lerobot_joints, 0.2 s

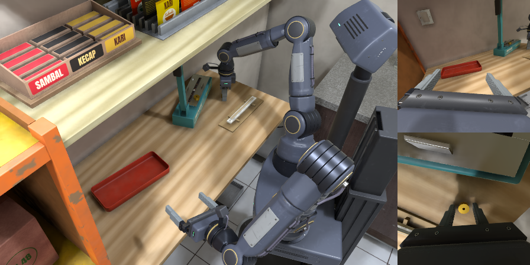R joints 37 17 18 100 -28 60 -22, 405 -402 17, 0 0 -100, 25 -97 0, 42. L joints 41 -3 -14 133 76 76 20, 365 294 153, 81 -58 -13, -59 -76 -28, 110. Torso joints 433. Base. Camera 176 830 998, 20 -69 -70, -96 -28 0
{"right_j1.pos": 37.2, "right_j2.pos": 16.8, "right_j3.pos": 17.7, "right_j4.pos": 100.0, "right_j5.pos": -27.9, "right_j6.pos": 59.8, "right_j7.pos": -21.8, "right_grip.pos": 38, "left_j1.pos": 41.5, "left_j2.pos": -3.5, "left_j3.pos": -14.2, "left_j4.pos": 132.5, "left_j5.pos": 76.3, "left_j6.pos": 75.7, "left_j7.pos": 19.7, "left_grip.pos": 100, "t1.pos": 433.4, "forward.pos": 0.0, "left.pos": 0.0, "turn_left.pos": 0.0}

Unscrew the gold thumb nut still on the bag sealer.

{"right_j1.pos": 37.2, "right_j2.pos": 16.3, "right_j3.pos": 17.8, "right_j4.pos": 99.9, "right_j5.pos": -27.6, "right_j6.pos": 60.1, "right_j7.pos": -22.0, "right_grip.pos": 38, "left_j1.pos": 41.5, "left_j2.pos": -3.4, "left_j3.pos": -14.2, "left_j4.pos": 132.5, "left_j5.pos": 76.3, "left_j6.pos": 75.7, "left_j7.pos": 19.7, "left_grip.pos": 100, "t1.pos": 433.5, "forward.pos": 0.0, "left.pos": 0.0, "turn_left.pos": 0.0}
